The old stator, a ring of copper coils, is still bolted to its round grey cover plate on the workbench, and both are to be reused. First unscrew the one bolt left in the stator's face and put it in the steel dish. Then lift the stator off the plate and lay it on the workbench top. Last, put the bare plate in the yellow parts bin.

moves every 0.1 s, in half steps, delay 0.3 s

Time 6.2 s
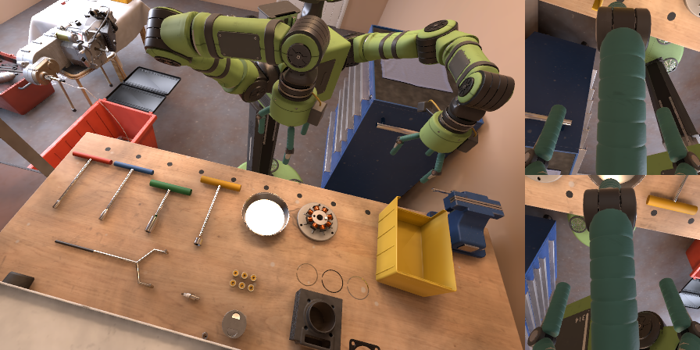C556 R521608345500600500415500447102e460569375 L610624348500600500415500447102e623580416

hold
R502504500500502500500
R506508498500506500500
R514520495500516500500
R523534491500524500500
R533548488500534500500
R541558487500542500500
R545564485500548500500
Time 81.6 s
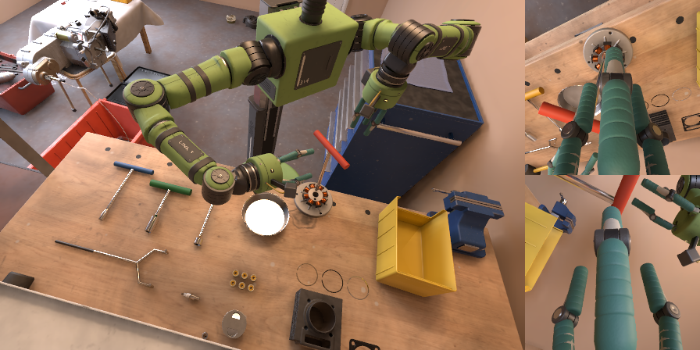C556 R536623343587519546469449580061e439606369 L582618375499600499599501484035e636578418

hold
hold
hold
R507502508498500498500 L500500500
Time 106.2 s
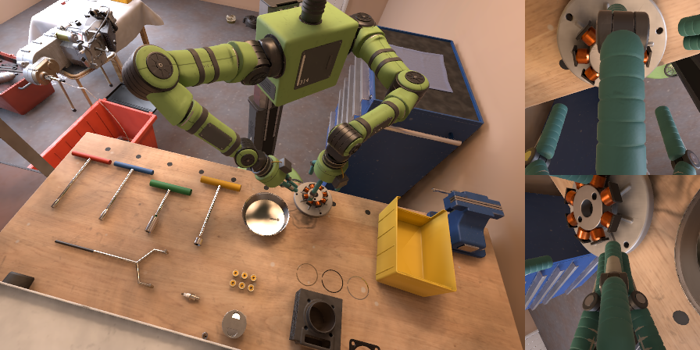C556 R539671353571570497461536415002e450581363 L559667352500600500401500512100e611606398

R508514501 L500514500
R516526499 L500530500500496500500
R524540498 L500548500
R524546498 L500558500500494500500
R520546497 L500562500
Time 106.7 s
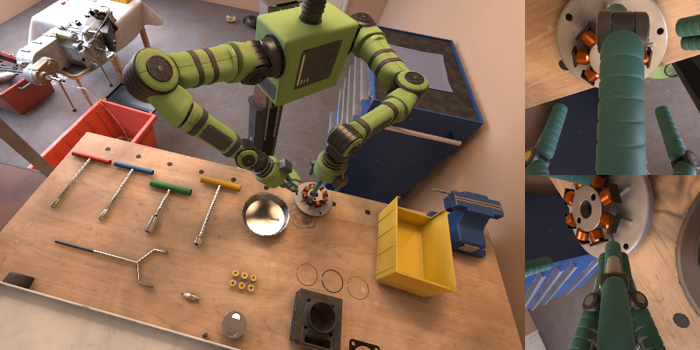C556 R540673353571570497461535415002e450584361 L559668352500600500401500511100e611607398

R512536497 L500552500
R508526499 L500540500
R504514500 L500524500
L500512500
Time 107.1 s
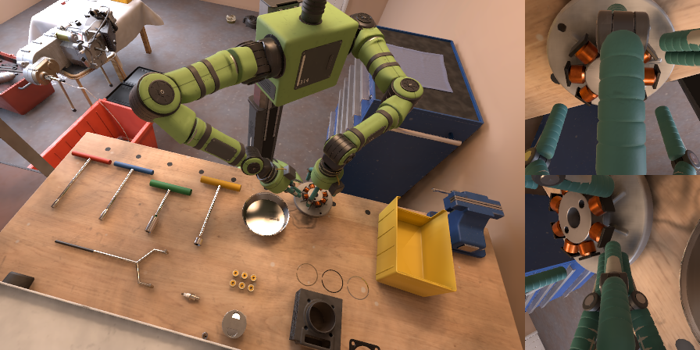C556 R544680352571570497461536415002e450596358 L559678352500600501400500508100e610613398

R502512500502500502500
hold
L502502498500500500466
hold
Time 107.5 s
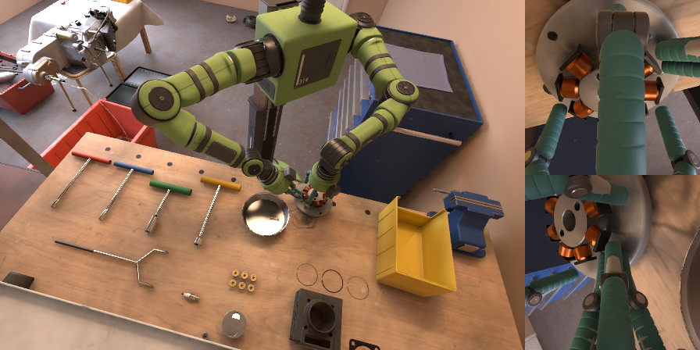C556 R545681352572570497462535415002e449597358 L558681352500600500400500509100e610614398

hold
hold
hold
hold
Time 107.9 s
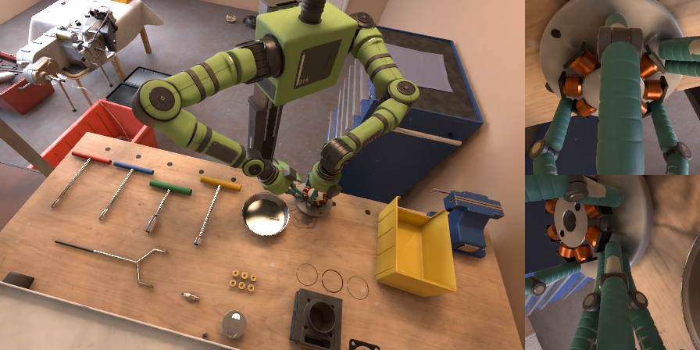C556 R545681352571570497462535415002e450597358 L559681352501600500400501508086e610614398

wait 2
L496502498
L496500498
L496496498
L496492498
L496484498
L496474498
L496462498
L496444498
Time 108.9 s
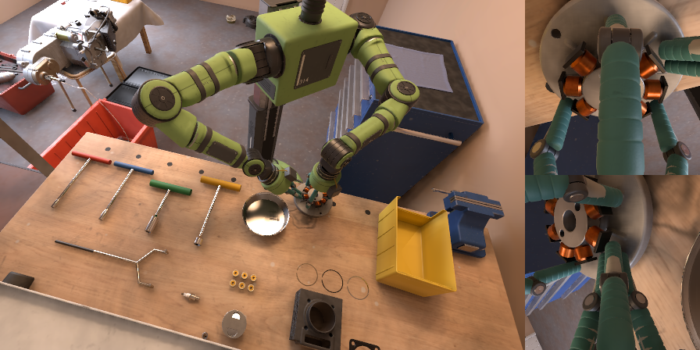C556 R545681352571570497462535415002e450597358 L559681352501600500400501508086e610614399

L498450500
L502462498
L500472498
hold
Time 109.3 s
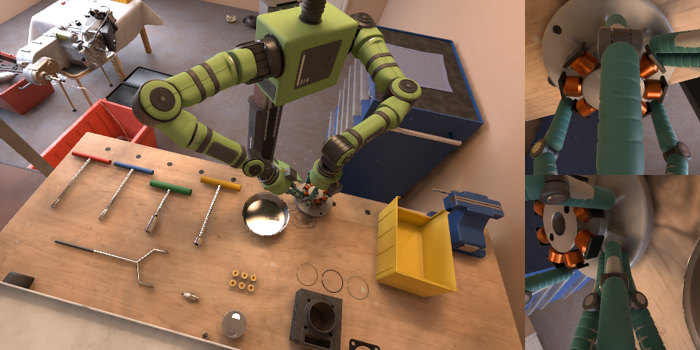C556 R545681352572570497462535415002e450598358 L559674352500600500400500509086e611611398

hold
hold
hold
hold
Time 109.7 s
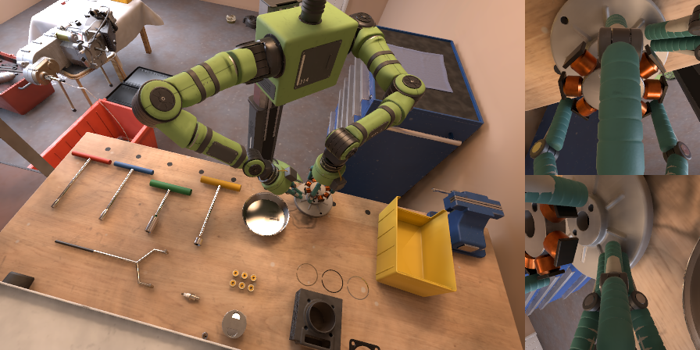C556 R545681352572570497462535415002e450597358 L559671352500600500400500509086e611609398

hold
L500500496
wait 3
R494506500 L512498493500504500500e506490500
R492498499 L525498486500506500500
R488484501 L550498473500512500500
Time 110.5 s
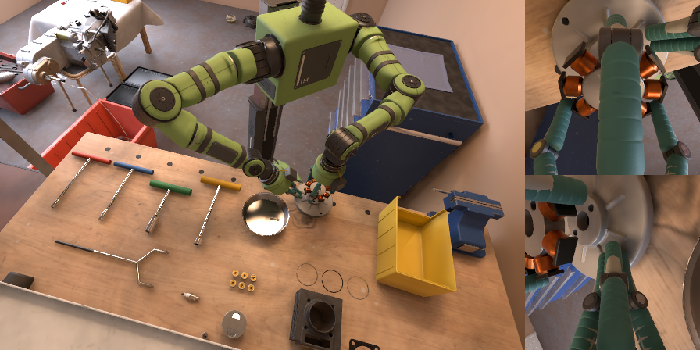C556 R545681352572570497462535415002e450597358 L559671352500600500400500509086e610609398

R484466501500500502510 L569496462500518502500
R480446497500498500506 L587496456500524500500
R473434490500498500516 L595500454500526500500
R462430473 L591512456498522500500
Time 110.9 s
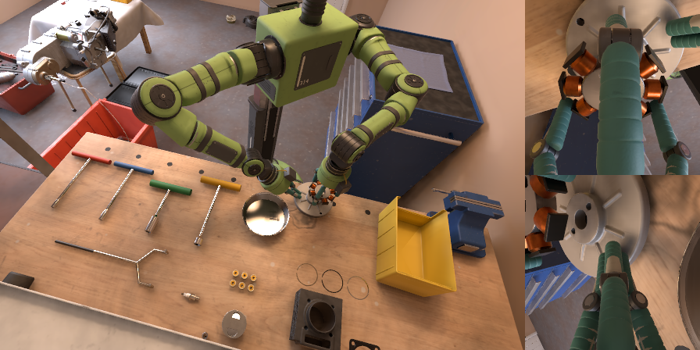C556 R543679352571570497461536415004e449594359 L565671348500600500401500515086e613608399

R449430459500502500535 L581526459498518500500
R438430442 L564542466
R432432435500502500518 L552554473
R434438436 L537556480
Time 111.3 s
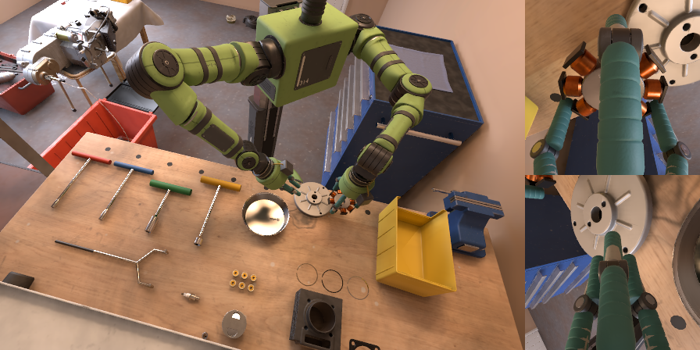C556 R538668349571570498462536415037e456572362 L580673340499600500404499528086e616610400

R443448444500500500508 L527554488
R457462457e525466516 L514542493
R470474472e511482509 L504534496
R483486485e504492504 L500522498
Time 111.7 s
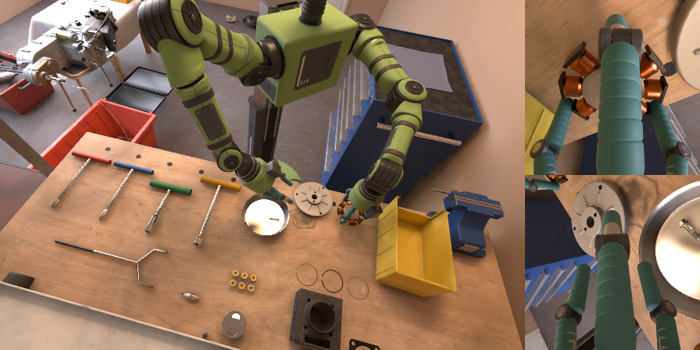C556 R527657338571570497461535415060e467556368 L588682336500600500405500530086e615615400

Re502498502 L500516500500500500516
hold
hold
hold
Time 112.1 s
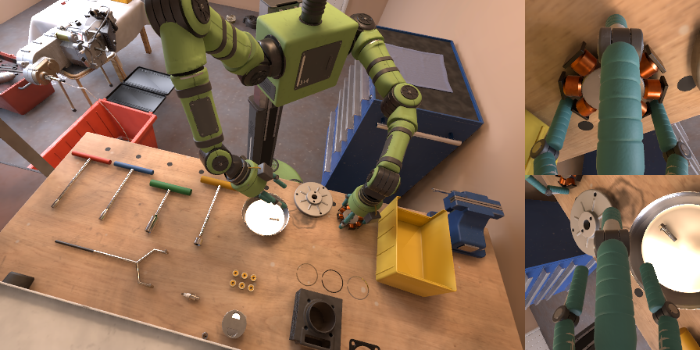C556 R523653334571570497461536415060e468553369 L588687336500600500405500530090e614618400

hold
L500488500
L500472502e506478496
L496448504500504500500
L490434507500510500495
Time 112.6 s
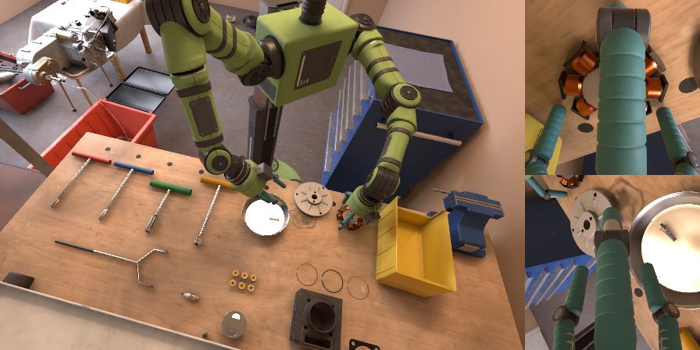C556 R523653335571570497461535415060e468553369 L589687336500600500405500530102e614618400

L473438514500520500500
L457452521500530500492
L444470528500540500500
L438480532500544500495
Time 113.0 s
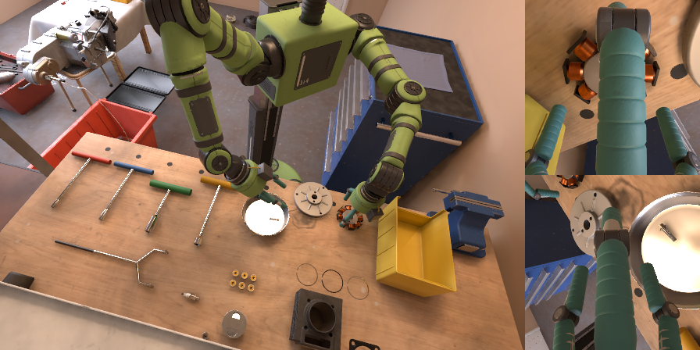C556 R523653335571570497461535415060e468553369 L588679337500600500406500533097e616612400

L436484534500548500500
L434486534500548500496
L434486534502548500500
L434486534502548500495e480486493
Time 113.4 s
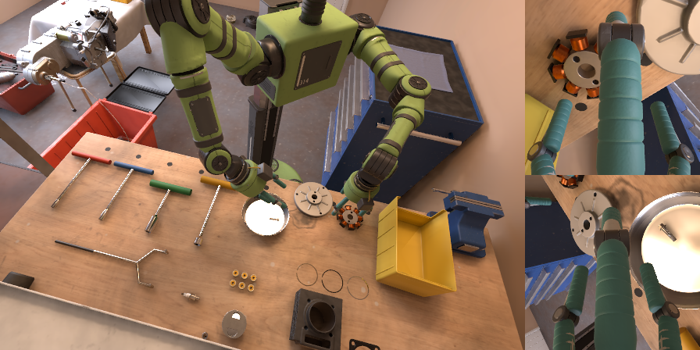C556 R523653335571570497461535415060e468553369 L579674341500600500415500553087e616610400

L434486534502548500500
L438488532500546500500
L450490527500536500500
L465492520500526500500
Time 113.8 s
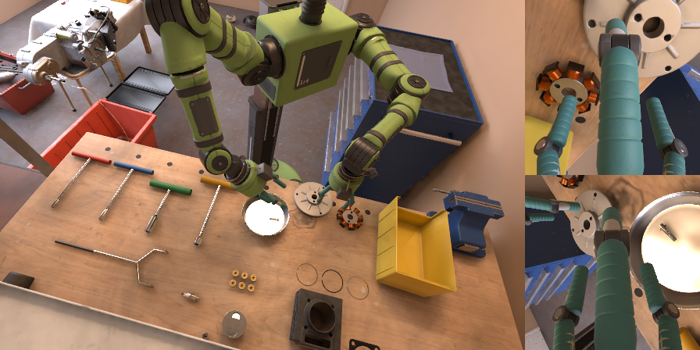C556 R523653335571570497461535415060e468553369 L566671348500600500436500577078e613608399

L481496511500514500500
hold
hold
hold
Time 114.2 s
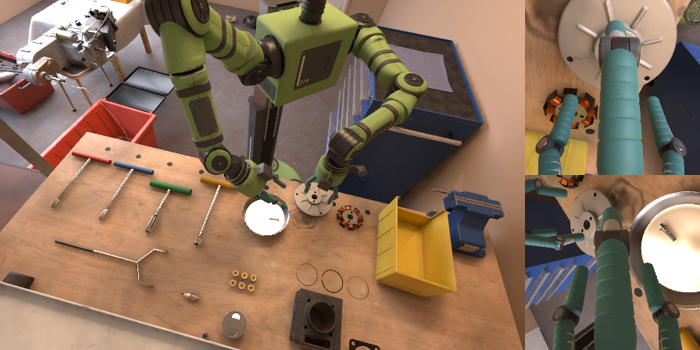C556 R523653335571570497461535415060e468553369 L559669352500600500451500587078e611607398

hold
hold
L500500500
L500500502
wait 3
L500508500500500500497
